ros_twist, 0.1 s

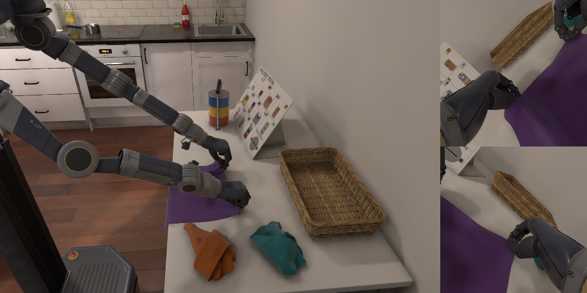R 729 -131 868, 27 6 -96, 94 21 28, 0, tips 16 48 121, 23 56 124, 6 55 124, -10 43 56, -22 42 51. L 701 91 868, 27 -6 -96, -94 21 -28, 0, tips 16 -61 116, 24 -50 124, 5 -41 118, -10 -43 56, -22 -42 51. Base. Camera 604 -872 1604, 7 83 -55, 100 -8 0

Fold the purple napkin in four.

right_twist: {linear: {x: 0.000, y: 0.000, z: 0.000}, angular: {x: 0.00, y: 0.00, z: 0.00}}
right_gripper: {position: 0.000}
right_thumb: {thumb_x: 0.000, thumb_y: 0.000, thumb_z: 0.000}
right_index: {index_x: 0.000, index_y: 0.000, index_z: 0.000}
right_middle: {middle_x: 0.000, middle_y: 0.000, middle_z: 0.000}
right_ring: {ring_x: 0.000, ring_y: 0.000, ring_z: 0.000}
right_little: {little_x: 0.000, little_y: 0.000, little_z: 0.000}
left_twist: {linear: {x: 0.000, y: 0.000, z: 0.000}, angular: {x: 0.00, y: 0.00, z: 0.00}}
left_gripper: {position: 0.000}
left_thumb: {thumb_x: 0.000, thumb_y: 0.000, thumb_z: 0.000}
left_index: {index_x: 0.000, index_y: 0.000, index_z: 0.000}
left_middle: {middle_x: 0.000, middle_y: 0.000, middle_z: 0.000}
left_ring: {ring_x: 0.000, ring_y: 0.000, ring_z: 0.000}
left_little: {little_x: 0.000, little_y: 0.000, little_z: 0.000}
cmd_vel: {linear: {x: 0.000, y: 0.000}, angular: {z: 0.00}}
